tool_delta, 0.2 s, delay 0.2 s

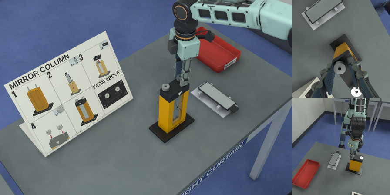R 118 887 872, 0 100 0, 38 0 -92, 32. Base. Camera 1128, 0 75 66, 100 0 0

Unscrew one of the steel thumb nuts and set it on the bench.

R500501501501501429468 B500500500
